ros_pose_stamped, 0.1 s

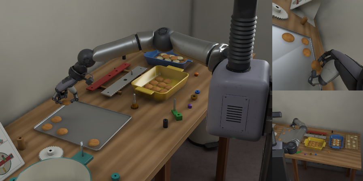R 680 -114 45, 0 0 -100, 88 48 0, 19, tips 13 17 91, 14 61 91, 6 37 56, -8 35 50. Base. Camera 17 1021 822, 27 -83 -49, -95 -30 -3
pose: {position: {x: 0.6802, y: -0.1139, z: 0.0449}, orientation: {x: 0.508, y: 0.861, z: 0.000, w: 0.001}}
gripper: {position: 0.0189}
thumb: {thumb_x: 0.0133, thumb_y: 0.0170, thumb_z: 0.0907}
index: {index_x: 0.0138, index_y: 0.0605, index_z: 0.0913}
middle: {middle_x: 0.0056, middle_y: 0.0365, middle_z: 0.0564}
ring: {ring_x: -0.0082, ring_y: 0.0349, ring_z: 0.0501}
base: {forward: 0.0000, left: 0.0000, turn_left: 0.000}

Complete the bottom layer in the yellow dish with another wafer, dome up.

pose: {position: {x: 0.6464, y: -0.1436, z: 0.0853}, orientation: {x: 0.508, y: 0.861, z: 0.000, w: -0.001}}
gripper: {position: 0.0160}
thumb: {thumb_x: 0.0134, thumb_y: 0.0178, thumb_z: 0.0905}
index: {index_x: 0.0139, index_y: 0.0583, index_z: 0.0908}
middle: {middle_x: 0.0056, middle_y: 0.0365, middle_z: 0.0571}
ring: {ring_x: -0.0082, ring_y: 0.0349, ring_z: 0.0500}
